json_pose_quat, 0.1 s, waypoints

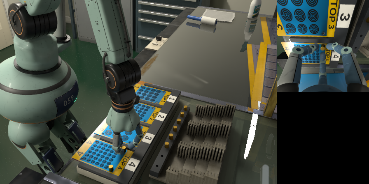R 370 -162 840, 0 0 -100, 85 -53 0, 23, tips 0 -20 146, 18 10 147, -16 9 147. Base. Camera 613 -677 1428, -29 77 -57, 93 36 1
{"arm": {"position": [0.370, -0.162, 0.840], "rotation": [0.001, 0.875, 0.485, -0.002], "gripper": 0.023, "thumb": [0.000, -0.020, 0.146], "index": [0.018, 0.010, 0.147], "middle": [-0.016, 0.009, 0.147]}, "base": [0.000, 0.000, 0.000]}

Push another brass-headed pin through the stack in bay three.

{"arm": {"position": [0.427, -0.127, 0.857], "rotation": [0.000, 0.804, 0.595, -0.001], "gripper": 0.030, "thumb": [0.000, -0.023, 0.146], "index": [0.020, 0.011, 0.147], "middle": [-0.020, 0.012, 0.147]}}
